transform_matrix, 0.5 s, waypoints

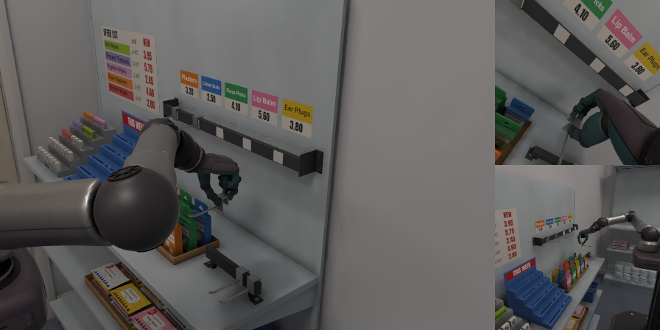R 566 1 183, 23 0 -97, 97 -1 23, 14, tips 15 30 124, 24 59 126, 6 59 125, -10 41 56, -22 41 51. Base. Camera -1 -759 642, 60 71 -37, 77 -64 1
matrix: 0.014 0.973 0.230 0.566 1.000 -0.013 -0.003 0.001 0.001 0.231 -0.973 0.183; gripper: 0.014; thumb: 0.015 0.030 0.124; index: 0.024 0.059 0.126; middle: 0.006 0.059 0.125; ring: -0.010 0.041 0.056; little: -0.022 0.041 0.051
base: 0.000 0.000 0.000

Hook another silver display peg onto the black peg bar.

matrix: 0.011 0.970 0.242 0.599 1.000 -0.010 -0.006 0.087 -0.003 0.242 -0.970 0.287; gripper: 0.001; thumb: 0.016 0.041 0.121; index: 0.023 0.054 0.124; middle: 0.006 0.055 0.123; ring: -0.010 0.041 0.057; little: -0.021 0.041 0.052
base: 0.000 0.001 0.000
